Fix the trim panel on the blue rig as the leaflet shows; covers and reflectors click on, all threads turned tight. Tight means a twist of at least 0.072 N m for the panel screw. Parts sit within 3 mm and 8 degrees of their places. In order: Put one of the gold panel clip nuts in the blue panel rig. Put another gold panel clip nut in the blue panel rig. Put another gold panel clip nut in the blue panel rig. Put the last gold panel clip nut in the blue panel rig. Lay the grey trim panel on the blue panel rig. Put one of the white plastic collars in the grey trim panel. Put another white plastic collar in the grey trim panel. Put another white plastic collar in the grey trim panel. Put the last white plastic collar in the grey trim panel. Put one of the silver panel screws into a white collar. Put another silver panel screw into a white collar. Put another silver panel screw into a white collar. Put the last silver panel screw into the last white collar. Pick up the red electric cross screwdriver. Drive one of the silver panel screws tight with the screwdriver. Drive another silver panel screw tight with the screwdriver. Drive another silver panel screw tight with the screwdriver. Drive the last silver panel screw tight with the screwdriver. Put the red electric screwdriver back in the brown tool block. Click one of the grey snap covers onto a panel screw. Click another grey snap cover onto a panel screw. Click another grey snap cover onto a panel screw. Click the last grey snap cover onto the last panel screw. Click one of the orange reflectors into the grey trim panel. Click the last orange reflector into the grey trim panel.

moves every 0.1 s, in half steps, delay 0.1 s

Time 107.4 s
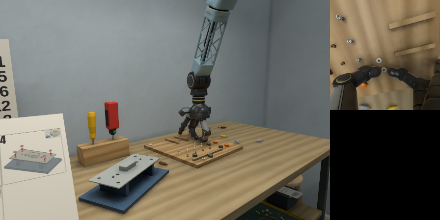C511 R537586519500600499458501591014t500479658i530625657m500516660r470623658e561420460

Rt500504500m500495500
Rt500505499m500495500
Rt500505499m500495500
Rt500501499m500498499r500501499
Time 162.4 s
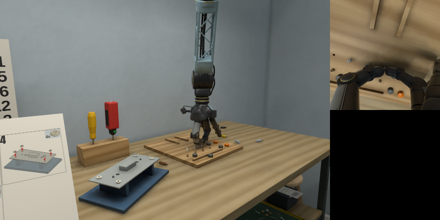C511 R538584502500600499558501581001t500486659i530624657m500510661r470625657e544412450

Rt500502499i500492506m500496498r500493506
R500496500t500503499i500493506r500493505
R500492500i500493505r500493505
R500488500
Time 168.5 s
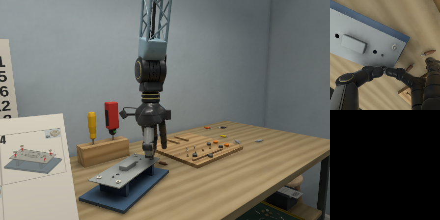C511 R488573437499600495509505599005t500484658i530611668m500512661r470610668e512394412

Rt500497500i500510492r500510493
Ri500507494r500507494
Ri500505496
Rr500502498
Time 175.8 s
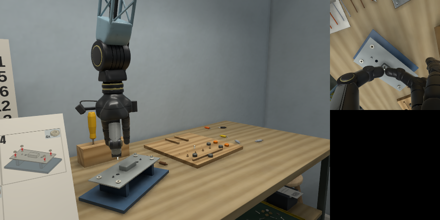C511 R463563414501600500480500598002t500486658i530611667m500510660r470611668e499389382

R470518461500494500500
R483524481
R495518496
hold
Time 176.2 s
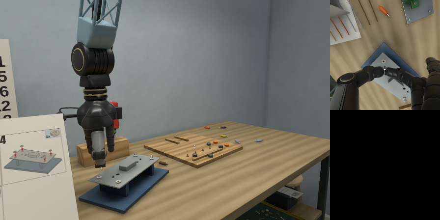C511 R455567404501600500475500597002t500486658i530611667m500510660r470611668e496393374

hold
hold
hold
hold
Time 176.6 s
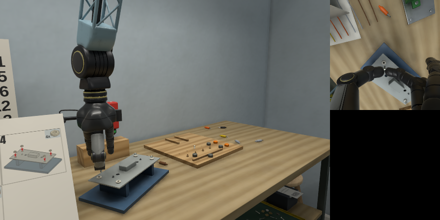C511 R455567404501600500475500597002t500486658i530611667m500510660r470611668e495394375

hold
R499500497
R495502496498500499500
R492502494
R492504494498500499500
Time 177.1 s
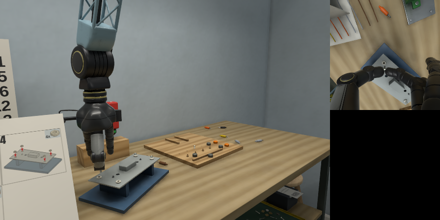C511 R455568404501600499475501597002t500486658i530611667m500510660r470611668e495394375

R494506495
R496508498497500501500
R500506500
R503504504
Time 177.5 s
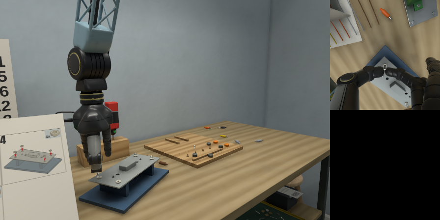C511 R453569403501600498475502597002t500486658i530611667m500510660r470611668e495396375

R502504501
R502504501
R502504501
R504504502
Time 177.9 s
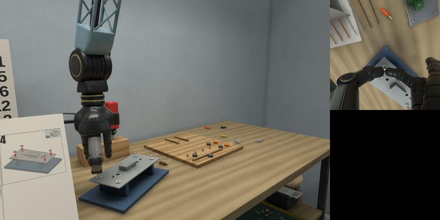C511 R453570403501600498475502597002t500486658i530611667m500510660r470611668e495397376

hold
R502502501
R500504500
R500506500
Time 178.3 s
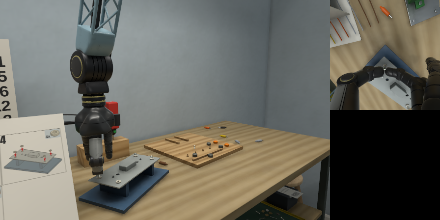C511 R454570403501600498475502597002t500486658i530611667m500510660r470611668e495397376

R500506500
R500506500
R500508500
R500508500
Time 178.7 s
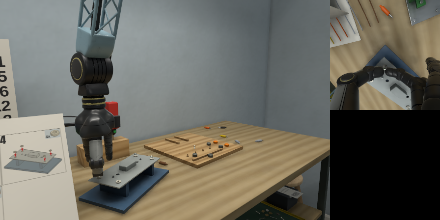C511 R454572403501600498475502597002t500486658i530611667m500510660r470611668e495398376

R500506500
R500504500
Rr500500499
hold
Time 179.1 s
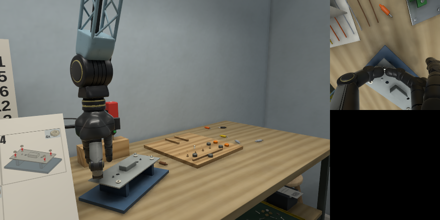C511 R454573403501600498475502597001t500486658i530611667m500510660r470611668e494399377

Rr500500499
hold
Rt500501499m500498499
Rt500501500m500499500
Rt500499500m500501500
hold
Rt500498500m500502500
Rt500496500i500505497m500504500r500505497
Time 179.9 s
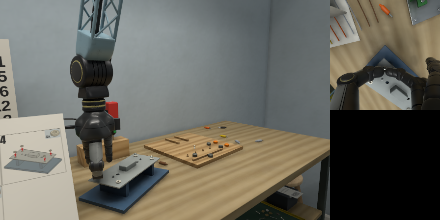C511 R454573403501600498475502597003t500485658i530611667m500511660r470610667e494400377

Rt500494500i500509493m500506500r500510494
Rt500496500i500510492r500511493
Ri500508494r500507494
Ri500505496m500502500r500504496
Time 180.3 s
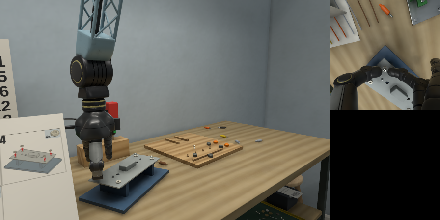C511 R454573403501600498475502597013t500481658i530620660m500517660r470621661e494400377

R500490500i500503498m500501500r500503497
R500466500
R510446511500502500500i500503497
R529440536500504500500
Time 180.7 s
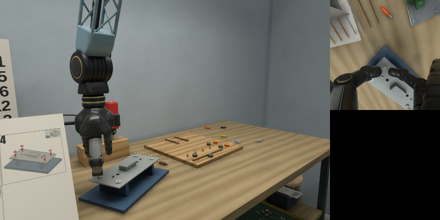C511 R454569403501600498475502597015t500480658i530623659m500518660r470624657e495397376

R554456563500508500500
R571480587500512500500
R580498598501516498500i500504496
R582504601501520498500
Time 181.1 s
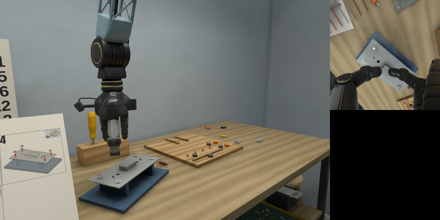C511 R466562417500600498482502598015t500480658i530622659m500518660r470624657e501387385

R582504601500522500500
R584504602500524500500
R584504602500524500500
R583506600500524500500
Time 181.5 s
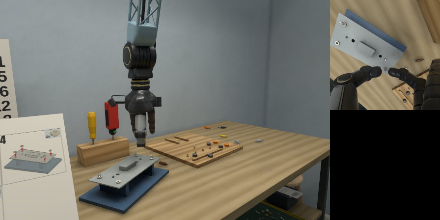C511 R483563438500600498498502600015t500480658i530622659m500518660r470624657e509386402

R583506600501526498500
R583504600501526498500
R583504600502526501500
R583504600502524501500
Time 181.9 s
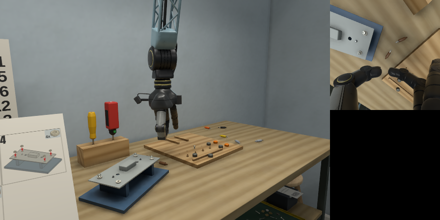C511 R500564459501600498517501599015t500480658i530622659m500518660r470624657e519387418

R585506601501524498500
R582506601501522498500
R580508596500520500500
R579512595502518501500
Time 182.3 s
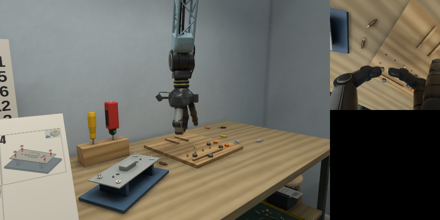C511 R517565480501600499533501594015t500480658i530622659m500518660r470624657e529390432

R568528579502516501500
R544550552503512499500
R520560527
R506556510500502500500
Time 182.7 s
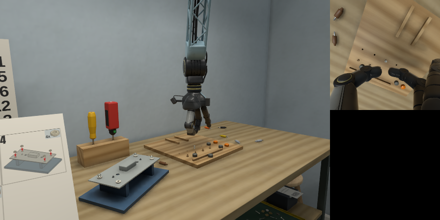C511 R529572494501600499542501591015t500480658i530622659m500518660r470624657e538398442

R502538501
R501516498
hold
R498498499
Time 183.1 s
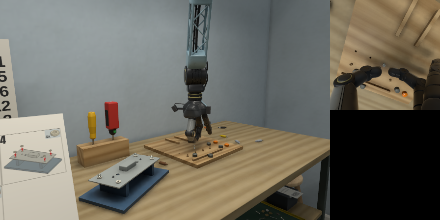C511 R530579495501600499543501590015t500480658i530622659m500518660r470624657e539406445

hold
hold
R498508499502500501500
R497516501
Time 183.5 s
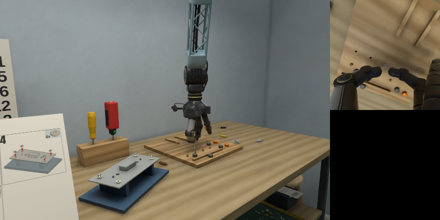C511 R530579495500600499543501590015t500480658i530622659m500518660r470624657e539406445

R497522501
R498520499
R501516498
R500510500
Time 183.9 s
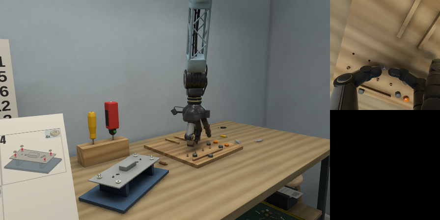C511 R529583494500600499543500590015t500480658i530622659m500518660r470624657e539409446

hold
R500502500
hold
hold
Rt500504500i500503498m500496500
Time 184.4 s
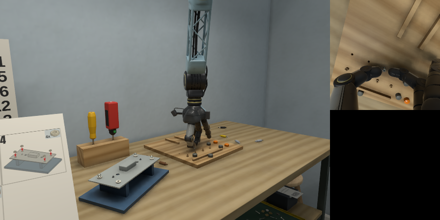C511 R529584495500600500543500590015t500480658i530622659m500518660r470624657e539411446

Rt500505500m500495500
Rt500505500m500495500
Rt500504500m500495500
Rt500504500m500495500
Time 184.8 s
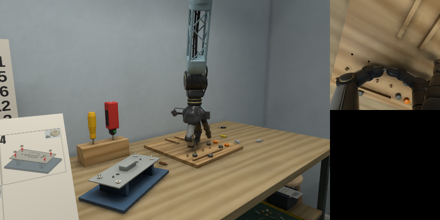C511 R529584495500600500543500590005t500485658i530624657m500513660r470624657e539410446

Rt500504500m500495500
Rt500500499m500499499
Rt500501498i500497503m500497498r500497503
R500500500i500493506r500495505
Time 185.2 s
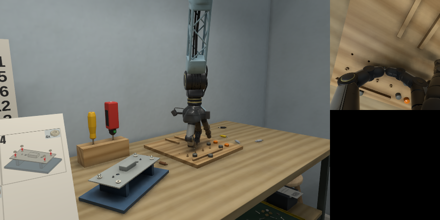C511 R529584495500600500543500590002t500486659i530624657m500511661r470624657e539410446

R500496500i500493506m500496498r500493506
R500490500t500502499i500494505r500494505
R500484500i500494504
R500472500r500497502
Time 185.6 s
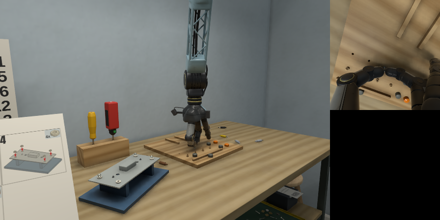C511 R529583495500600500543500590002t500486658i530617664m500510660r470617663e539410446

R501454498i500496502
R495434491500496500500i500497502r500497502
R486416478501490498500r500496502
R470424452499486497500
